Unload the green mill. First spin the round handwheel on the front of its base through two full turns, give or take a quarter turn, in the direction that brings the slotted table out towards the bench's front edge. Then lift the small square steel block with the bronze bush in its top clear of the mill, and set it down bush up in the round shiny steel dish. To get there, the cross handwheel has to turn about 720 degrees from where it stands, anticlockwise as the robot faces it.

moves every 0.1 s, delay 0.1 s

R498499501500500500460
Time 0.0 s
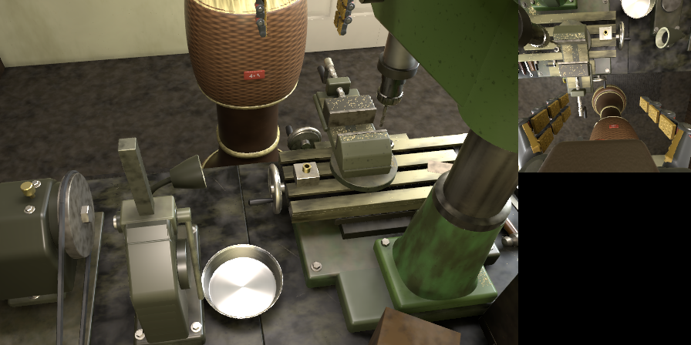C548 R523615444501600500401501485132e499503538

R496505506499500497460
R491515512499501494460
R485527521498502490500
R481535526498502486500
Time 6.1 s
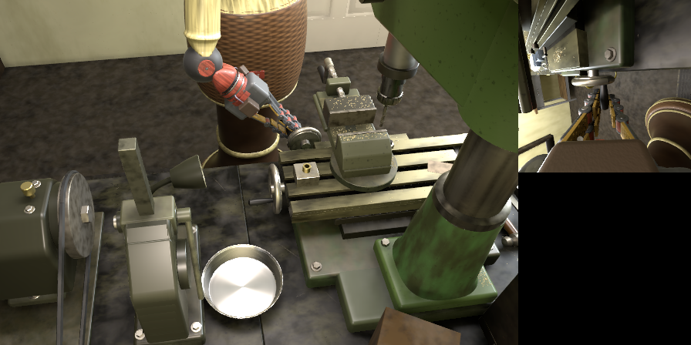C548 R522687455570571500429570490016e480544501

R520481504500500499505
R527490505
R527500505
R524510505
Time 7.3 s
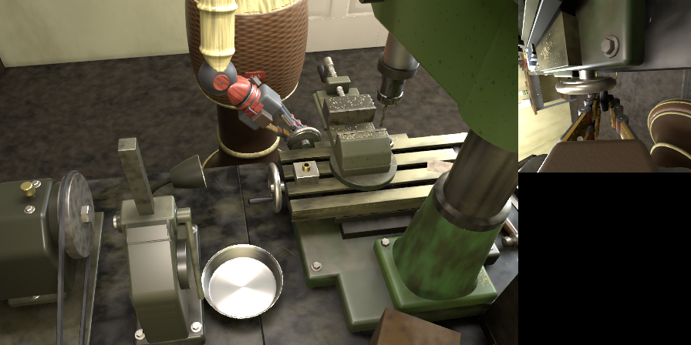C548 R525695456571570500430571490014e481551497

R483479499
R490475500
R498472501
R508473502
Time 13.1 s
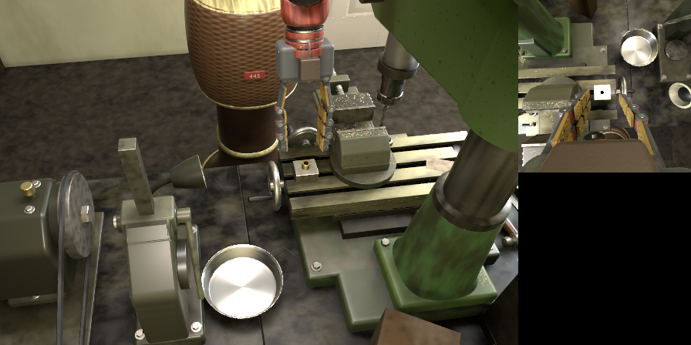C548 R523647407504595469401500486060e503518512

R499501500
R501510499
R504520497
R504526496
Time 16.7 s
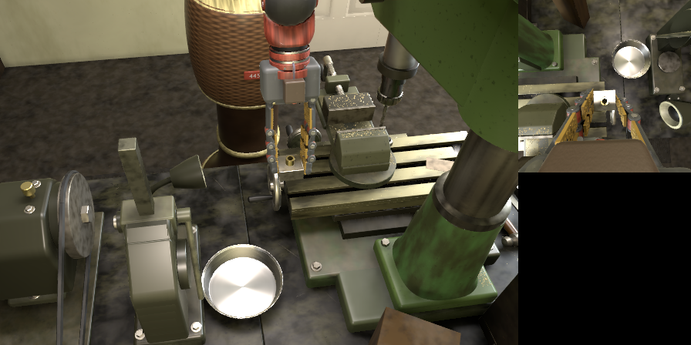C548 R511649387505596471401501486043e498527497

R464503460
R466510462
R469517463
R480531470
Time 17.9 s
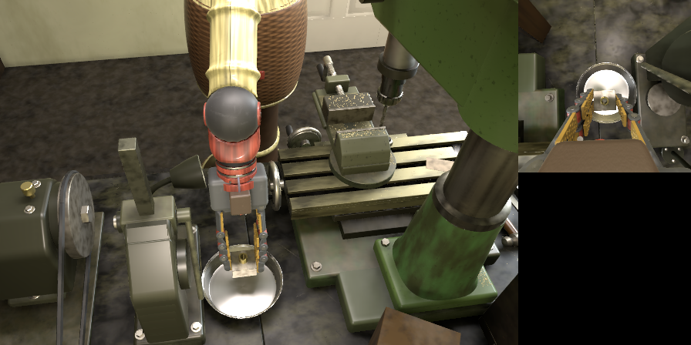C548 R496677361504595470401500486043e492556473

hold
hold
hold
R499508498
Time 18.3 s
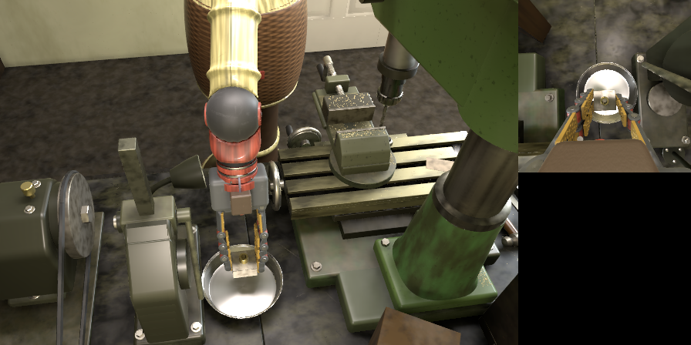C548 R496677361504595470401500486043e492556473

R499518496
R500523495
R500519495
R500512496
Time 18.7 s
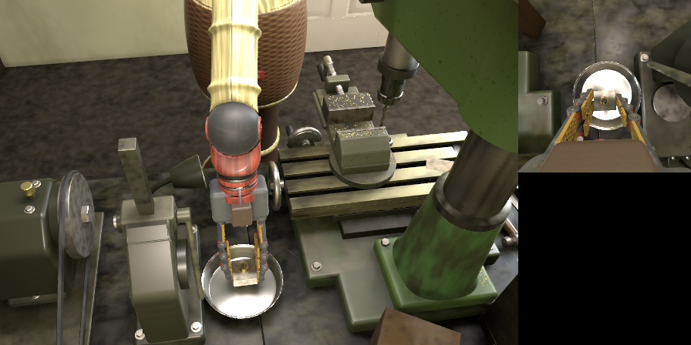C548 R497685358504595470401500486043e492563470

R499509499
R499503500
hold
hold
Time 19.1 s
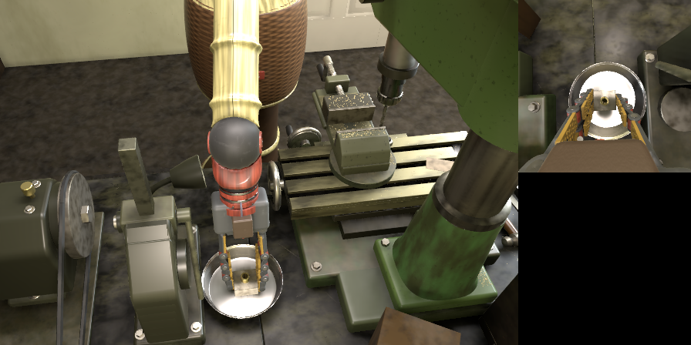C548 R497688358504595469401500486043e492565469

R499500501500500500514
hold
hold
hold
hold
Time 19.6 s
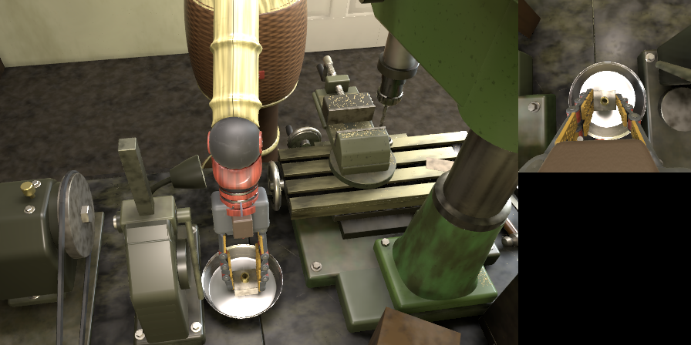C548 R497688358504595470401500486049e492565468

hold
R499497502
R498488505
R498477508
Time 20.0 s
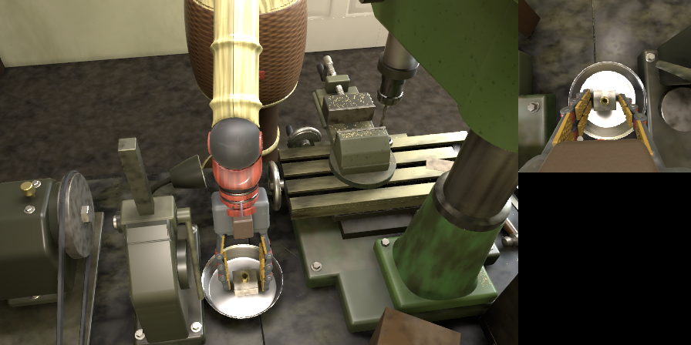C548 R497687358504595470401500486057e492564469

R497465510
R497461513
R497460513
R497463512
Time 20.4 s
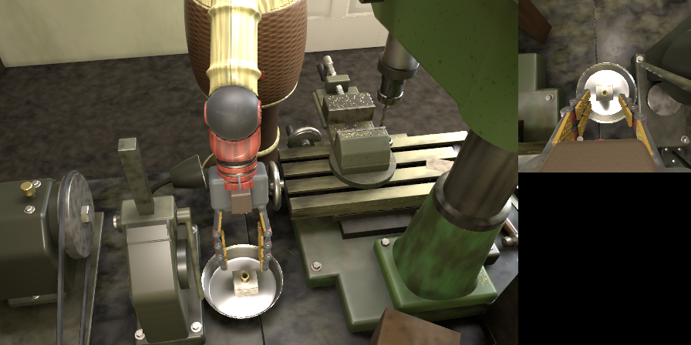C548 R496672363504595469401500486057e492552475

R497468510
R498475509
R498485505
hold
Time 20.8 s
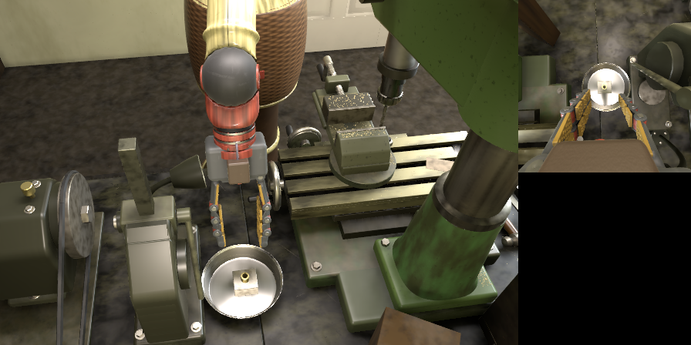C548 R496662366504595469401500486057e491545480

R499499501
hold
hold
hold
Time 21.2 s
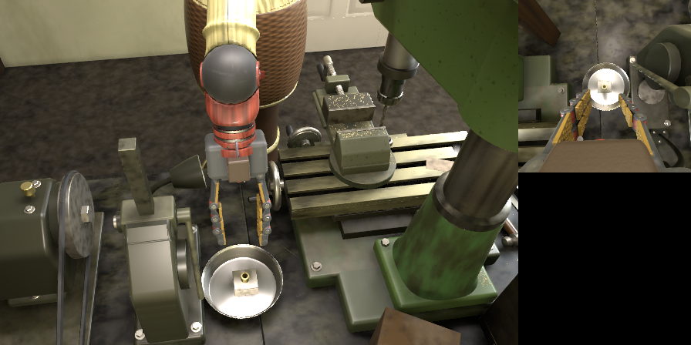C548 R496662365504595470401500486057e492545480

hold
R498499502
hold
hold
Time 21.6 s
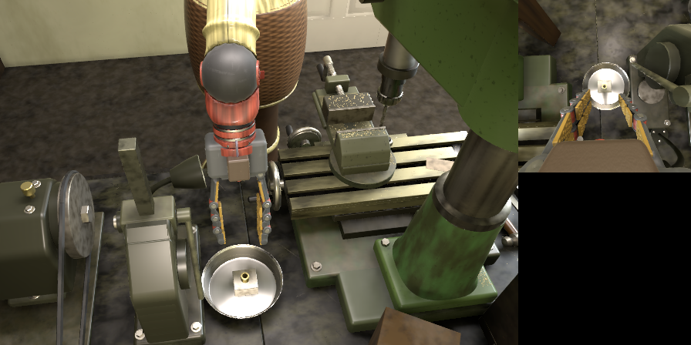C548 R495662366504595470401500486057e491545480

hold
hold
hold
hold
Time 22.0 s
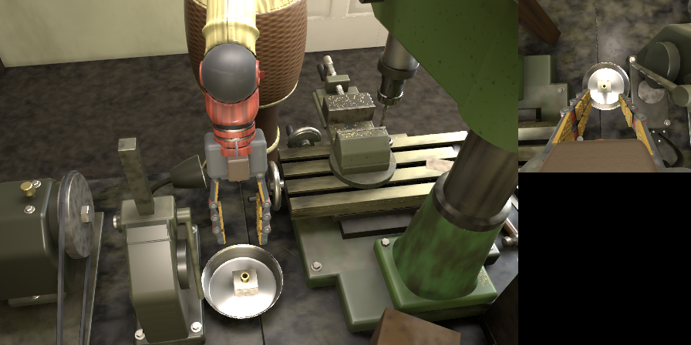C548 R495662366504595470401500486057e491545480

done
